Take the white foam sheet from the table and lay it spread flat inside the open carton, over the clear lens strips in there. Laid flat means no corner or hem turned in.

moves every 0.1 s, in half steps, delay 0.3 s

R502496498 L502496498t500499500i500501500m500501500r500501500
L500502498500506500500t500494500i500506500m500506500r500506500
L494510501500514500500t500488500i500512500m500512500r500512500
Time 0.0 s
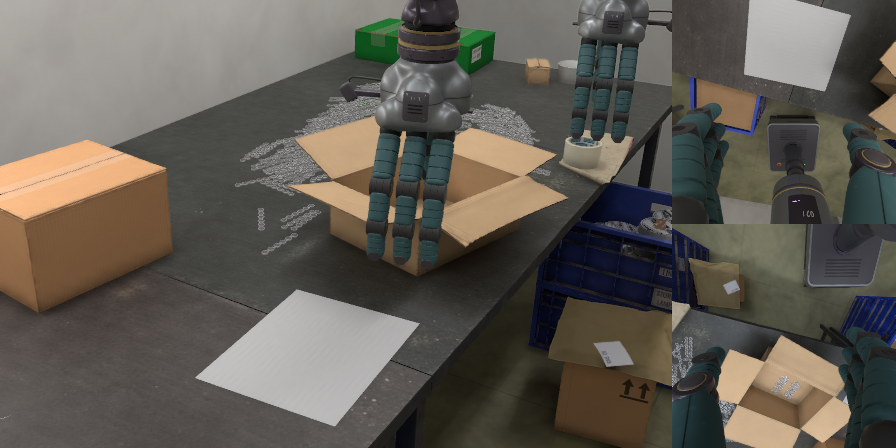C525 R630625652500600500473500404202t500381732i537616735m500616735r463616735e709470611 L532630538500600500528500596202t500620732i537383734m500383734r463383734e616486487

L490518502500522500500t500489500i500512500m500512500r500512500
L487524504500528500500t500491500i500511500m500511500r500511500
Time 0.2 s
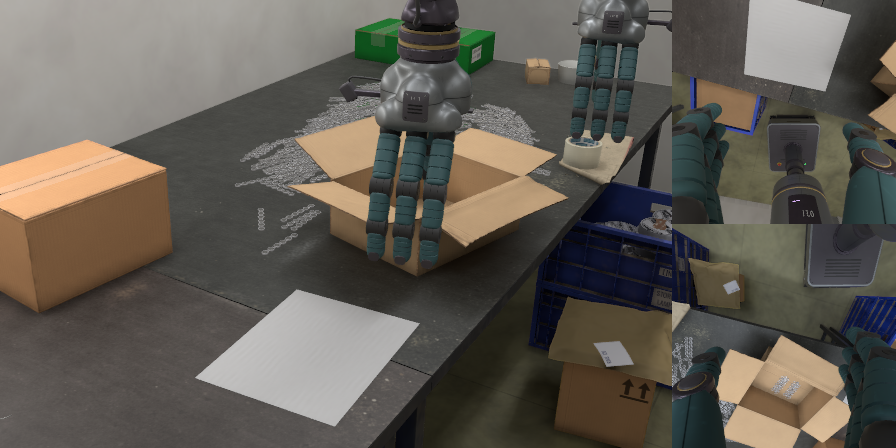C525 R630625652500600500473500404202t500381732i537616735m500616735r463616735e709470611 L532630538500600500529500596202t500619732i537384735m500384735r463384735e616486488

L485530505500532500500t500493500i500511500m500511500r500511500
L485530505502534502500t500494500i500511500m500511500r500511500
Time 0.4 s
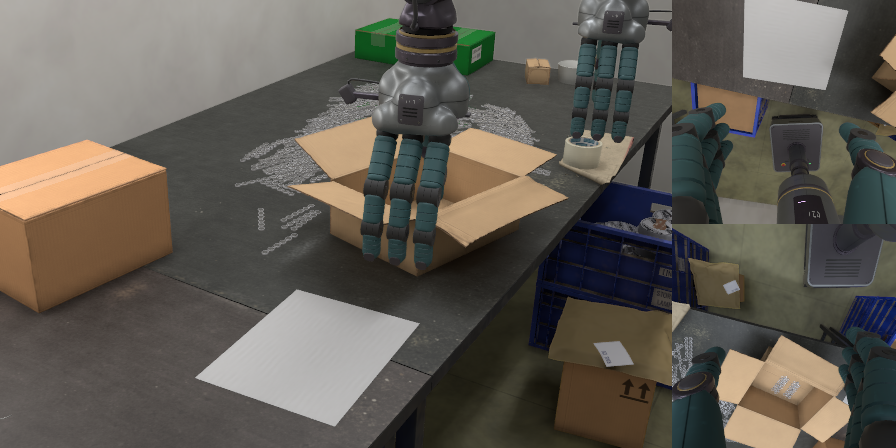C525 R630625652500600500473500404202t500381732i537616735m500616735r463616735e709470611 L531632538500600500538500593185t500609732i537395735m500395735r463395735e613488488

L482528503502534502500t500494500i500511500m500511500r500511500
L485530505502536502500t500493500i500511500m500511500r500511500
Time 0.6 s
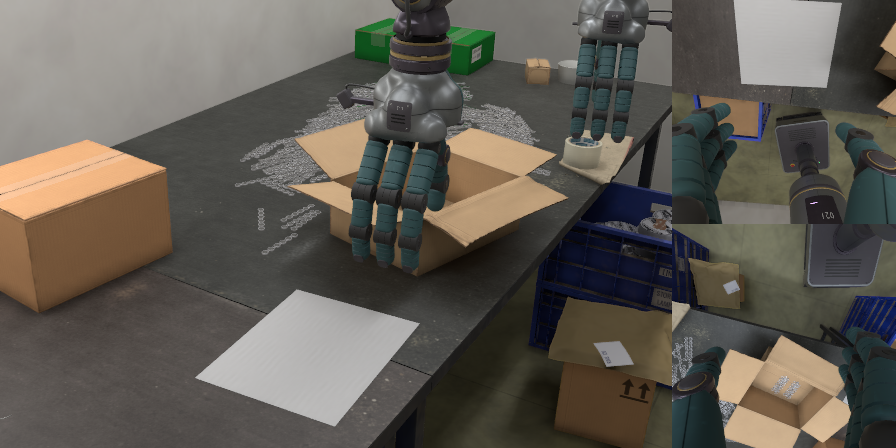C525 R630625652500600500473500404202t500381732i537616735m500616735r463616735e709470611 L529636539501600499549500587175t500605732i537402735m500402735r463402735e610491489

L485530505500534502500t500492500i500511500m500511500r500511500
L483530507500534502500t500491499i500511500m500511500r500511500
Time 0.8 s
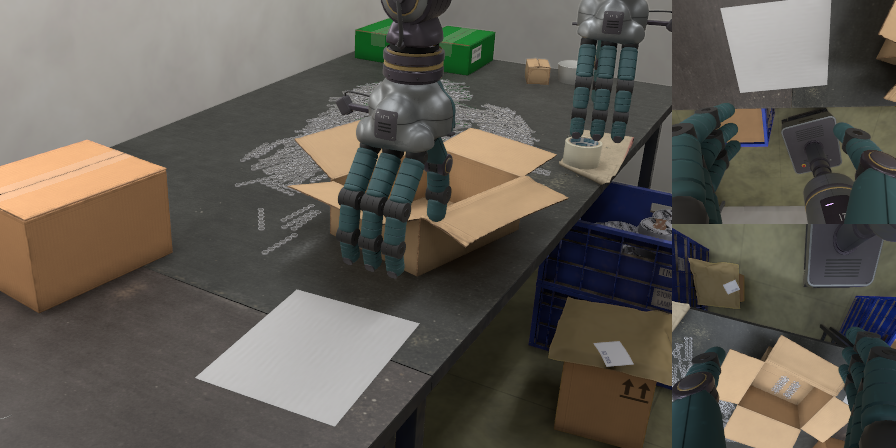C525 R630625652500600500473500404202t500381732i537616735m500616735r463616735e709470611 L527639540501600500561500580164t500601733i537409735m500409735r463409735e607493488

L483530507500534502500t500491499i500511500m500511500r500511500
L483530505502534502500t500490499i500512500m500512500r500512500
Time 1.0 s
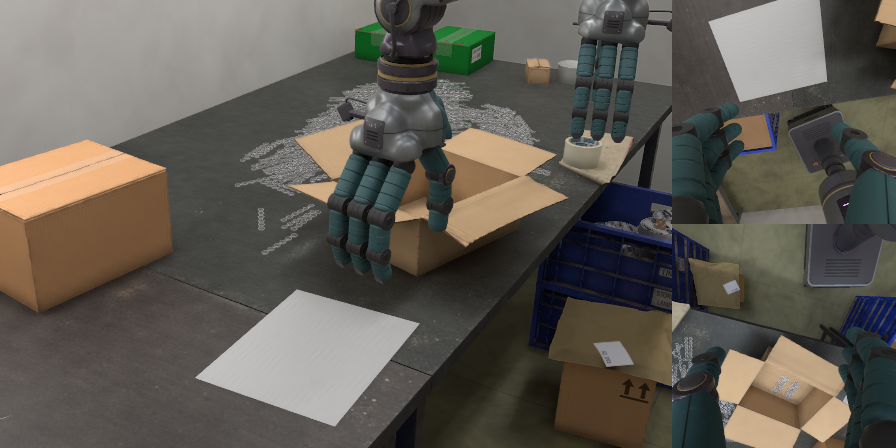C525 R630625652500600500473500404202t500381732i537616735m500616735r463616735e709470611 L526642541501600500569500572155t500598733i537414735m500414735r463414735e606495488

L485528505502534502500t500490500i500512500m500512500r500512500
L485528505500534502500t500489500i500512500m500512500r500512500
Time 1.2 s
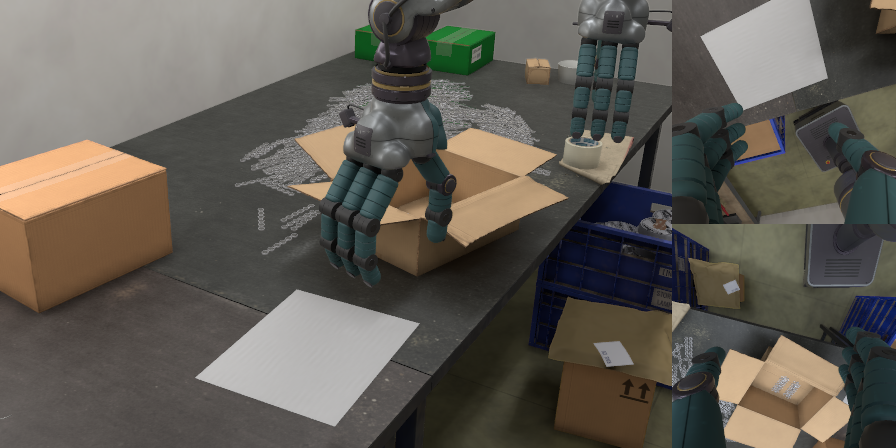C525 R630625652500600500473500404202t500381732i537616735m500616735r463616735e709470611 L523647542500600500580500560140t500591732i537422735m500422735r463422735e602500489

L485530505500534502500t500489500i500512500m500512500r500512500
L485530507500534500500t500489500i500512500m500512500r500512500
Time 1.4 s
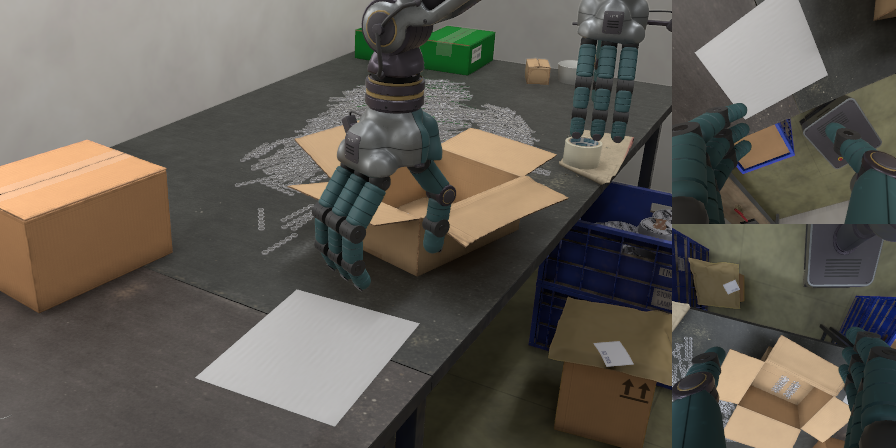C525 R630625652500600500473500404202t500381732i537616735m500616735r463616735e709470611 L521651543500600500588500548127t500585732i537430735m500430735r463430735e599503489

L483530505500534500500t500489500i500512500m500512500r500512500
L483530505502534502500t500489500i500512500m500512500r500512500
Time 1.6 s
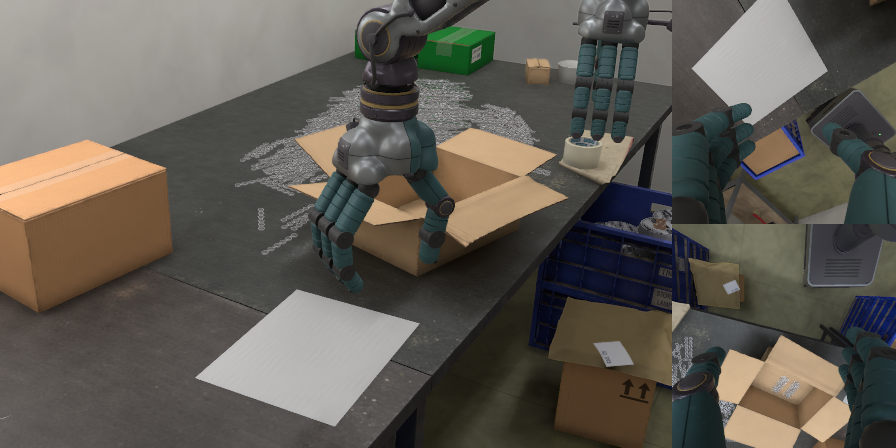C525 R630625652500600500473500404202t500381732i537616735m500616735r463616735e709470611 L520653544500600500592500539117t500581732i537435735m500435735r463435735e598504489

L483530505502534502500t500488500i500512500m500512500r500512500
L485530505502534502500t500488500i500512500m500512500r500512500
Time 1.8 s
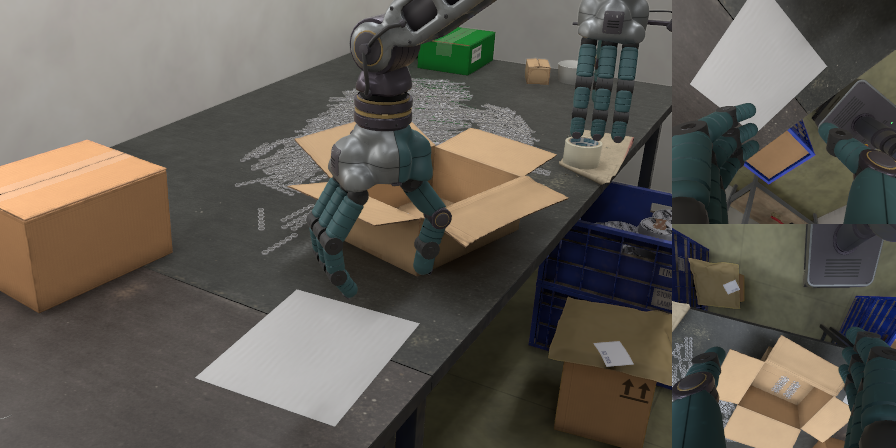C525 R630625652500600500473500404202t500381732i537616735m500616735r463616735e709470611 L518657545501600499597499526103t500574732i537443735m500443735r463443735e595508489

L485530507500534502500t500488500i500506500m500506500r500506500
L483530507501534504500t500488500i500506500m500506500r500506500
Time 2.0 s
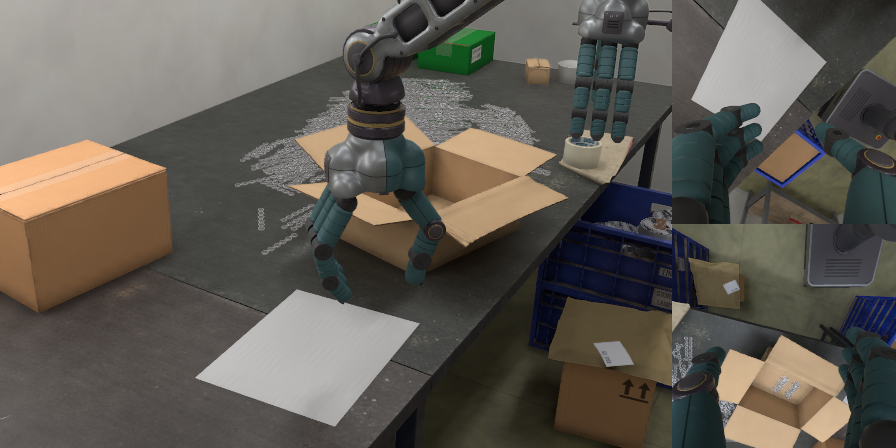C525 R630625652500600500473500404202t500381732i537616735m500616735r463616735e709470611 L516661545501600500599499513089t500568732i537450735m500450735r463450735e592512489

L483530507500534502500t500488500i500504500m500504500r500504500
L485528505502534502500t500488500
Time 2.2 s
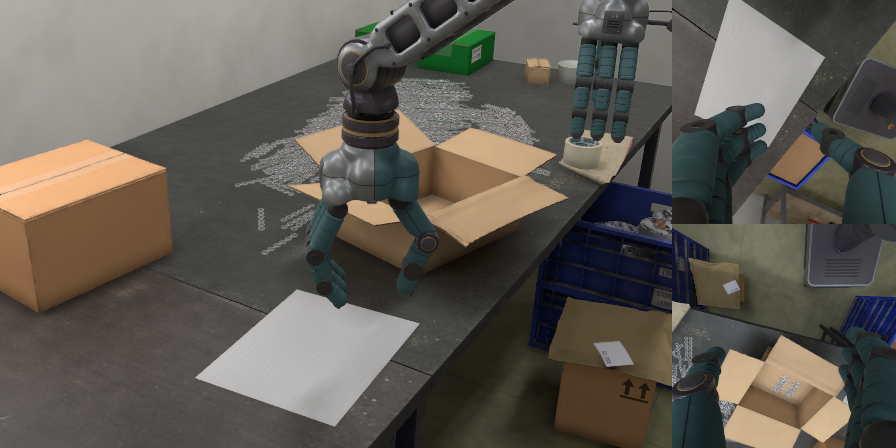C525 R630625652500600500473500404202t500381732i537616735m500616735r463616735e709470611 L514664546501600500600499499075t500561732i537457735m500457735r463457735e590516489

L485530505502534502500t500493500i500501500m500501500r500501500
L485528505500532502500t500495499i500504499m500504499r500504499
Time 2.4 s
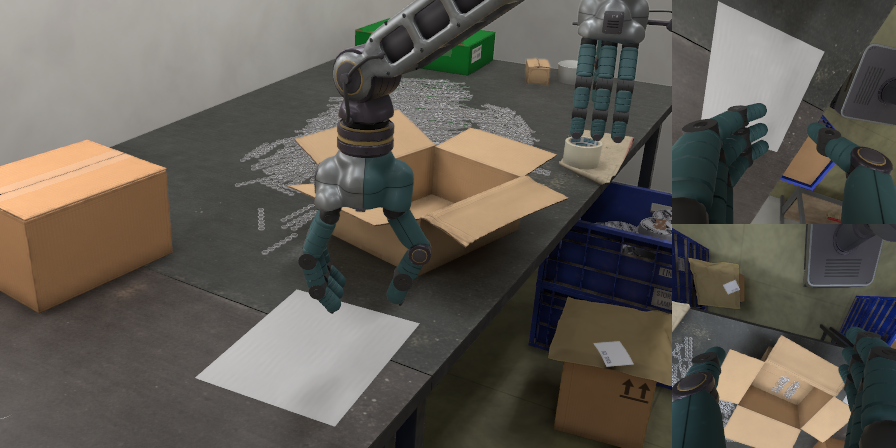C525 R630625652500600500473500404202t500381732i537616735m500616735r463616735e709470611 L512668547500600500599500486066t500554732i537460735m500460735r463460735e588519490

L487524504500528502500t500497500i500501500m500501500r500501500
L490516502500522502500t500498500i500501500m500501500r500501500
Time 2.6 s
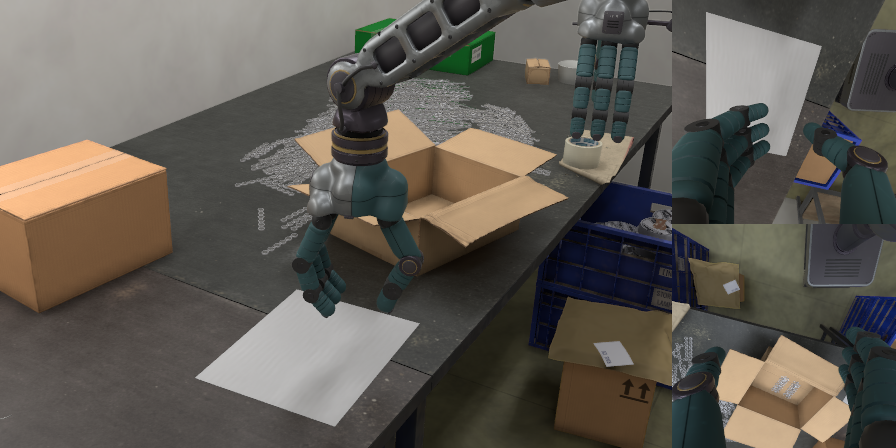C525 R630625652500600500473500404202t500381732i537616735m500616735r463616735e709470611 L509672548501600500595499469056t500546732i537462735m500462735r463462735e584526489

L496508501502512502500t500492498i500503499m500503499r500503499
L500500500t500498500i500499500m500499500r500499500
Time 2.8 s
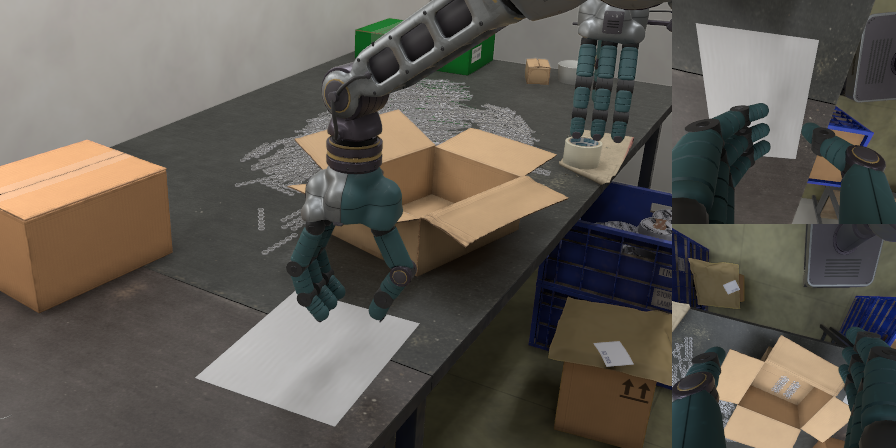C525 R630625652500600500473500404202t500381732i537616735m500616735r463616735e709470611 L508675549501600500592499461053t500545732i537463734m500463734r463463734e583528490

Lt500497500i500501500m500501500r500501500
Lt500500501i500498501m500498501r500498501
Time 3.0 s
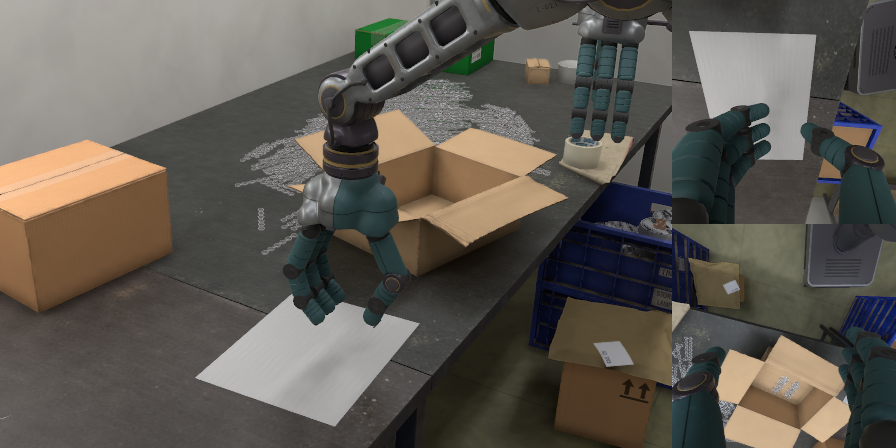C525 R630625652500600500473500404202t500381732i537616735m500616735r463616735e709470611 L507677550500600500589500454050t500543732i537464734m500464734r463464734e582531490

hold
hold
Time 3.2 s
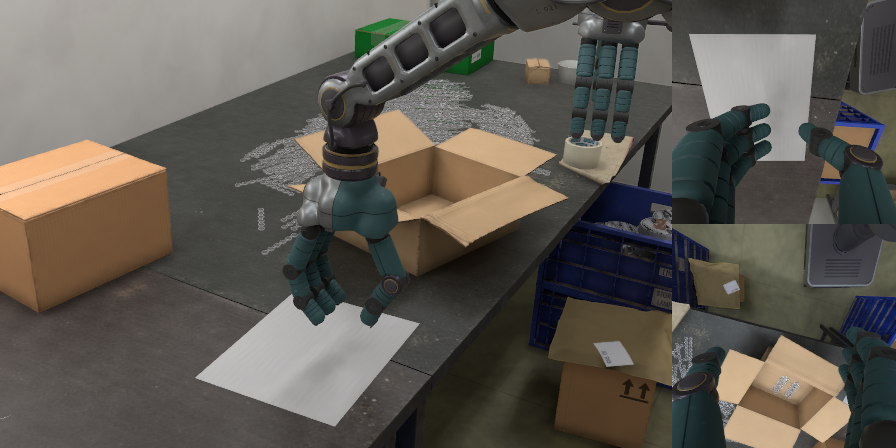C525 R630625652500600500473500404202t500381732i537616735m500616735r463616735e709470611 L507677550500600500589500453048t500541731i537464734m500464734r463464734e582531490

L501496496i500499500m500499500r500499500
L501494496
L501492496
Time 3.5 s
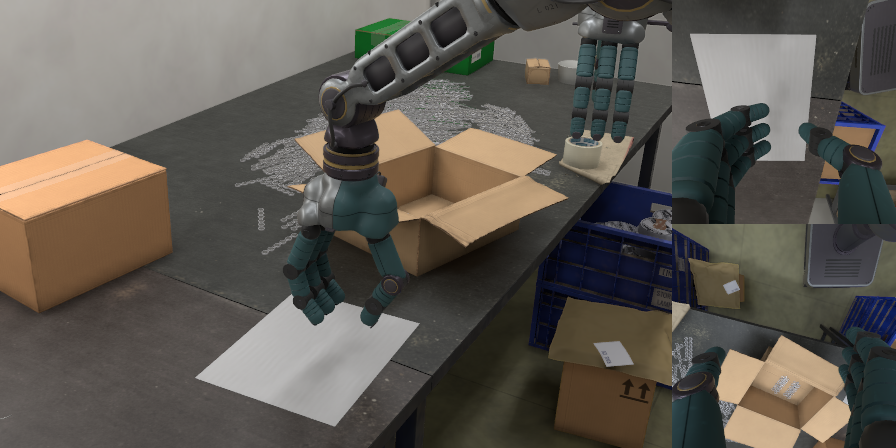C525 R630625652500600500473500404202t500381732i537616735m500616735r463616735e709470611 L507677550500600501589500454049t500540732i537463735m500463735r463463735e582531490

Le495510497
hold
hold
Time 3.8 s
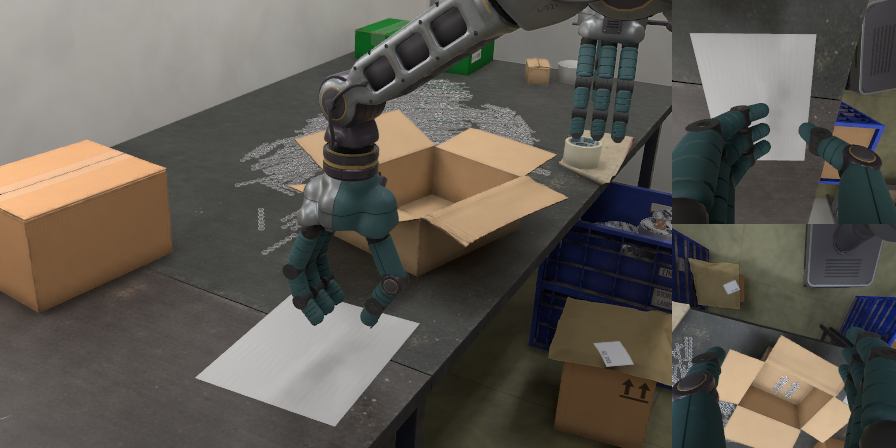C525 R630625652500600500473500404202t500381732i537616735m500616735r463616735e709470611 L507677549500600501589500454050t500540732i537463735m500463735r463463735e582530489

L502520500
L502544500
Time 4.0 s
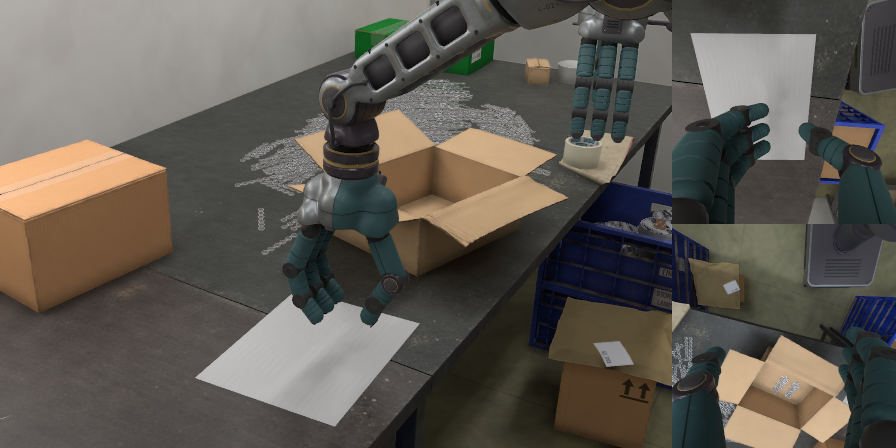C525 R630625652500600500473500404202t500381732i537616735m500616735r463616735e709470611 L507676549500600501589500454050t500540732i537462735m500462735r463462735e582530489

L502566500
L500570500500500502500
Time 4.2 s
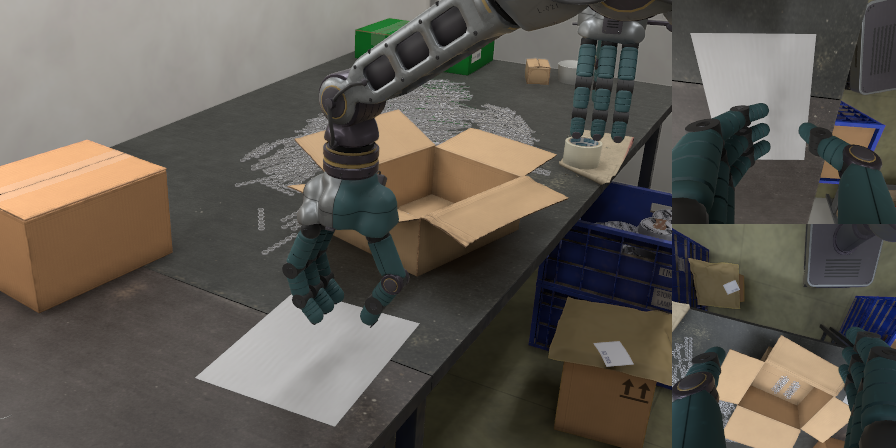C525 R630625652500600500473500404202t500381732i537616735m500616735r463616735e709470611 L507677549500600501589501454050t500540732i537462735m500462735r463462735e581531489

L502560500
L504544497
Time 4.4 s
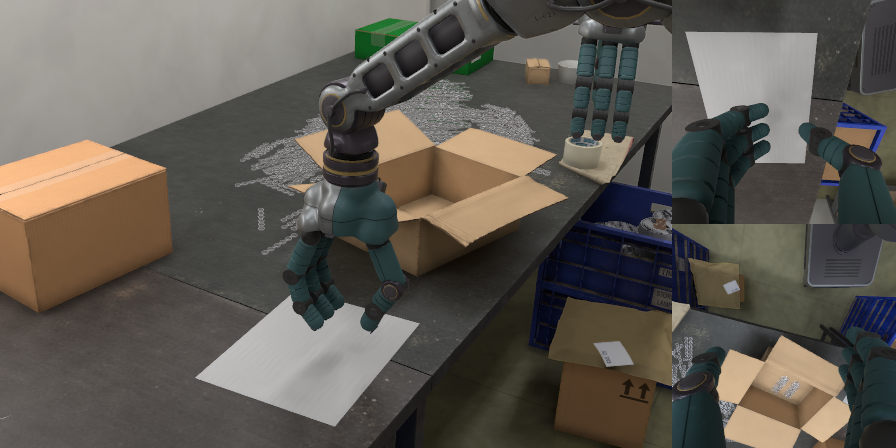C525 R630625652500600500473500404202t500381732i537616735m500616735r463616735e709470611 L507681550500600500589500454050t500540732i537462735m500462735r463462735e581534490

L502528498
L502522498
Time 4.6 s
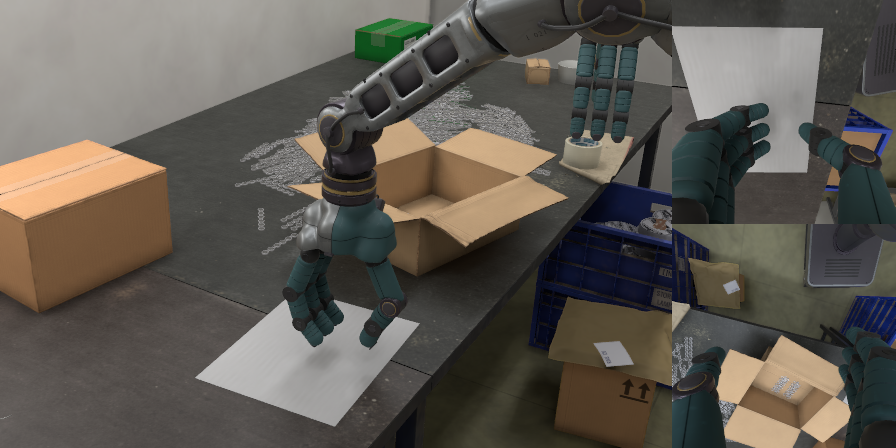C525 R630625652500600500473500404202t500381732i537616735m500616735r463616735e709470611 L507691550501600500589500454050t500540732i537462735m500462735r463462735e579541492

hold
L502508498
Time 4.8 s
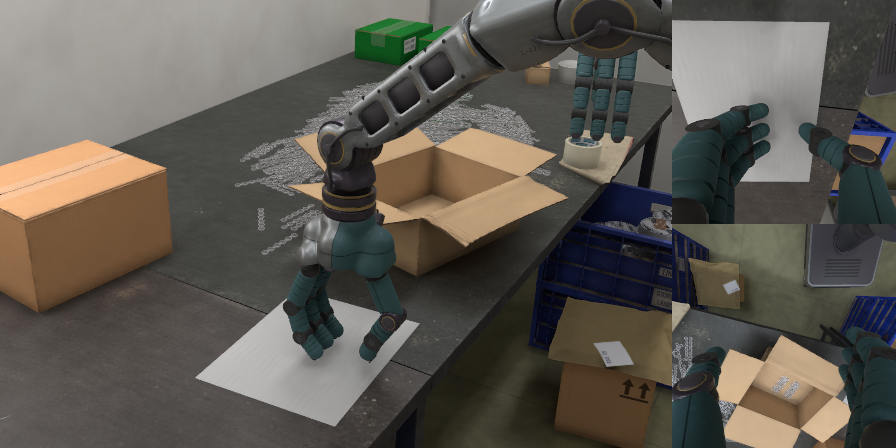C525 R630625652500600500473500404202t500381732i537616735m500616735r463616735e709470611 L507695550500600500589500454050t500540732i537462735m500462735r463462735e578542492

hold
Li500499500m500499500
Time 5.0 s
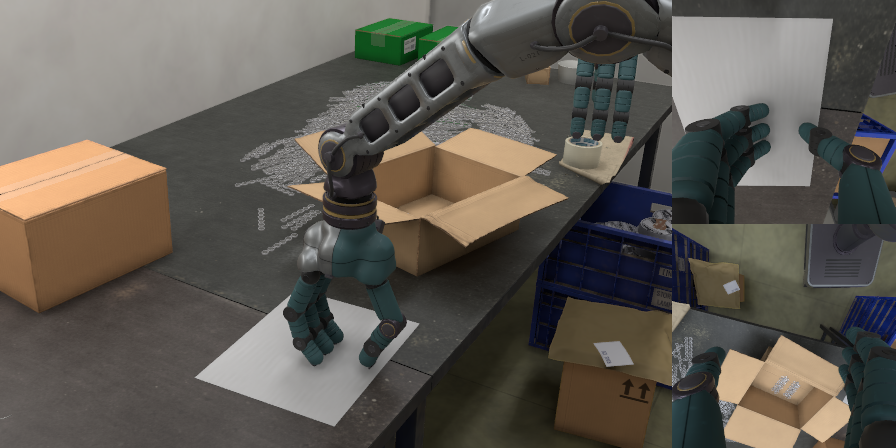C525 R630625652500600500473500404202t500381732i537616735m500616735r463616735e709470611 L507697550500600500589500454049t500540732i537463734m500463734r463463735e578544493

Lt500498500i500502500m500502500r500503500
L504506497t500495500i500504500m500505500r500505500
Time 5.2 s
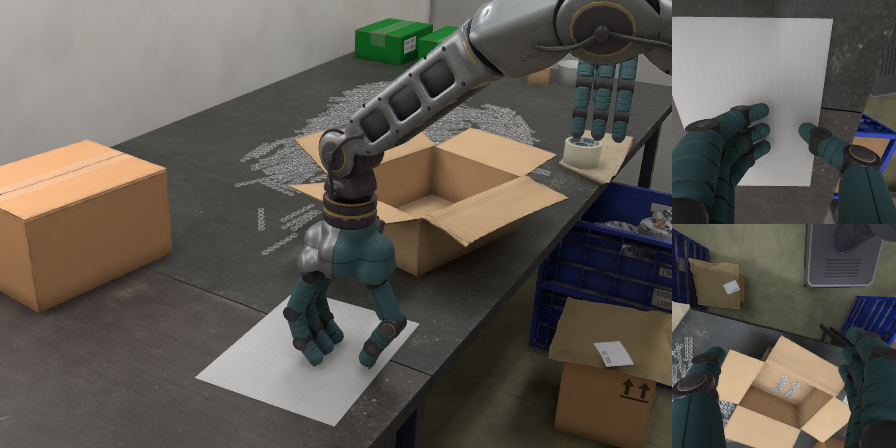C525 R630625652500600500473500404202t500381732i537616735m500616735r463616735e709470611 L507697550500600500589500454049t500540732i537463734m500463734r463463735e578544493

hold
Li500504500m500504500r500505500
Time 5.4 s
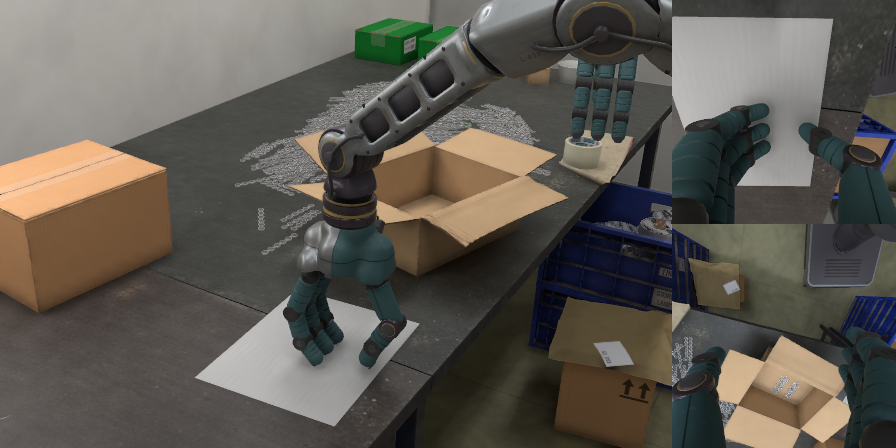C525 R630625652500600500473500404202t500381732i537616735m500616735r463616735e709470611 L507697550500600500589500454049t500541732i537463734m500463734r463463735e578544493

Lt500496500i500504500m500504500r500505500
Lt500496500i500504500m500504500r500505500
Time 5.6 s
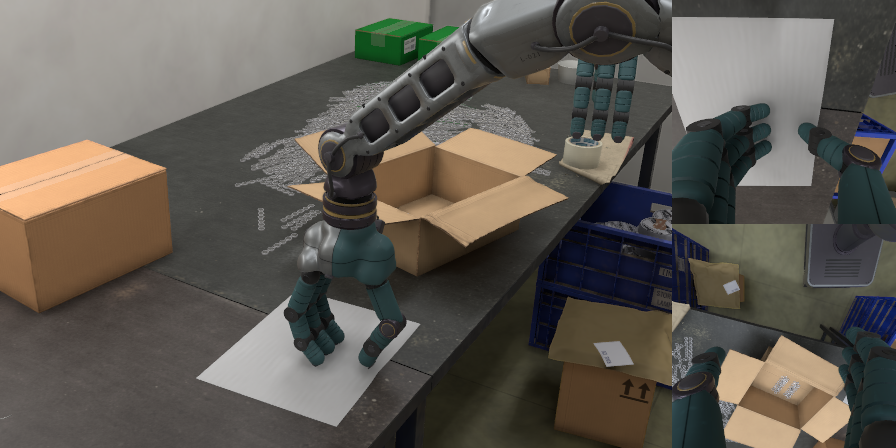C525 R630625652500600500473500404202t500381732i537616735m500616735r463616735e709470611 L507697550500600500589500454044t500539732i537465734m500466734r463466734e578544493

Lt500496500i500504500m500504500r500505500
Lt500496500i500504500m500504500r500505500
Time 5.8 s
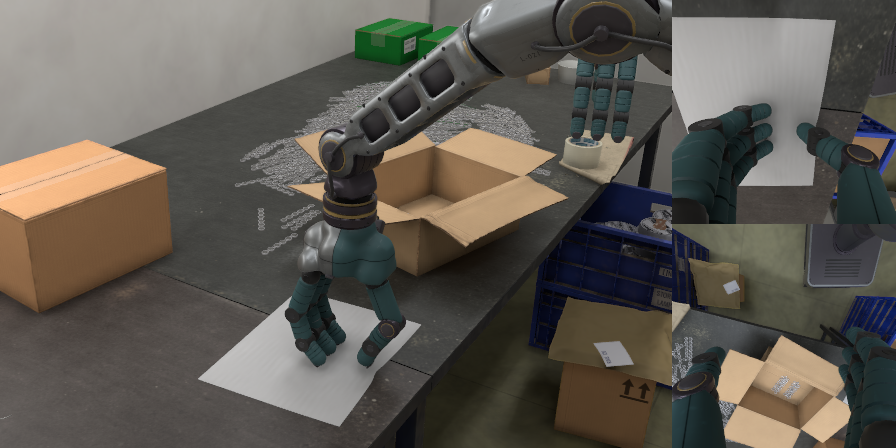C525 R630625652500600500473500404202t500381732i537616735m500616735r463616735e709470611 L507697550500600500589500454040t500537732i537468734m500468734r463468734e578544493

L502504498m500504500r500505500
Lt500497501i500503501m500504501r500504501
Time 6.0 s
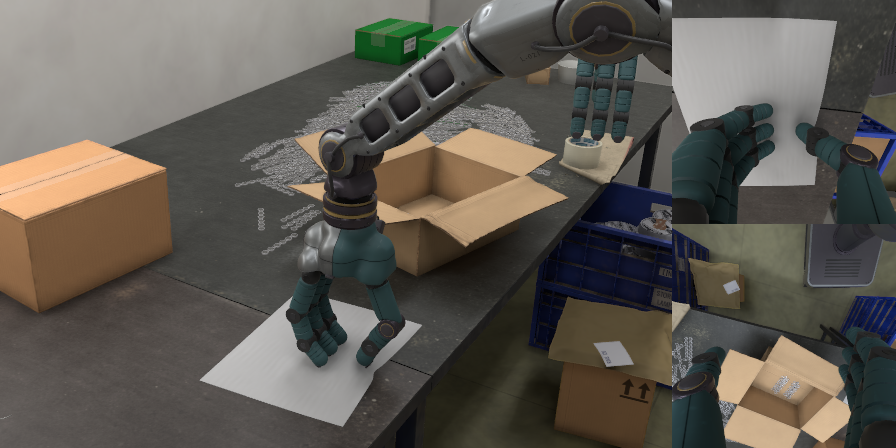C525 R630625652500600500473500404202t500381732i537616735m500616735r463616735e709470611 L507697550500600500589500454036t500534731i537470734m500471734r463471734e578544493

Lt500497501i500503501m500504501r500504501
Lt500496500i500504500m500504500r500505500
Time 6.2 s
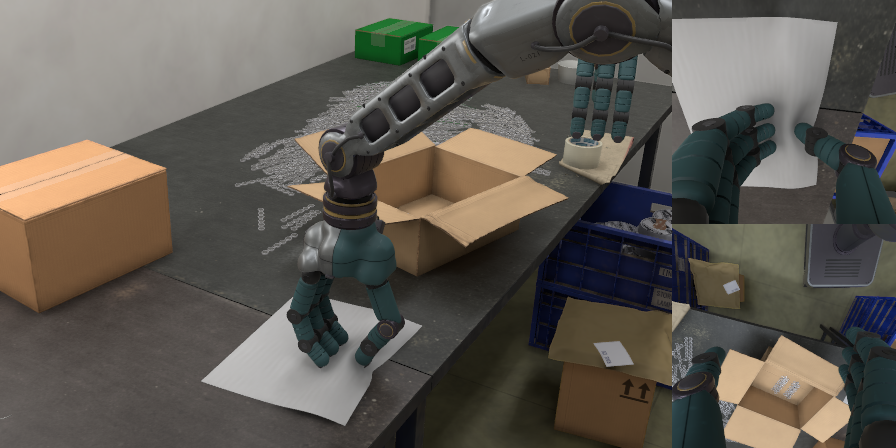C525 R630625652500600500473500404202t500381732i537616735m500616735r463616735e709470611 L507697550500600500589500454030t500532731i537473734m500474734r463475734e578544493

Lt500495500i500505500m500505500r500506500
Li500505500m500505500r500506500
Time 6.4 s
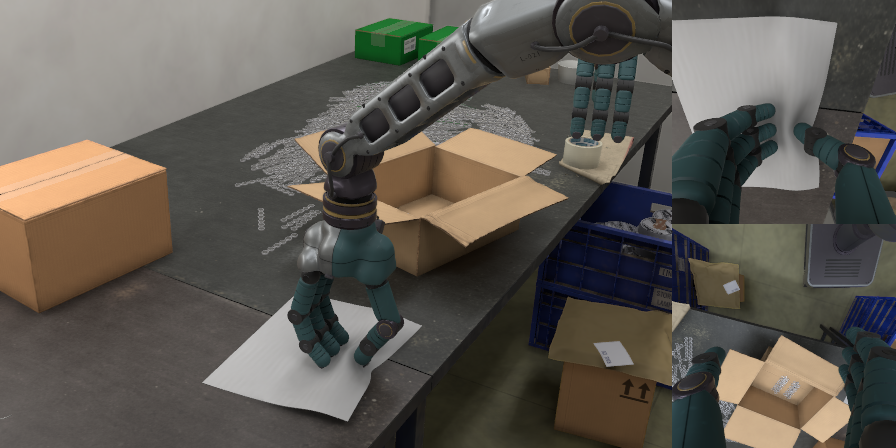C525 R630625652500600500473500404202t500381732i537616735m500616735r463616735e709470611 L507697550500600500589500454028t500531732i537474734m500475735r463477735e578544493

Lt500496500i500504500m500505500r500506500
Lt500496500i500505500m500505500r500506500
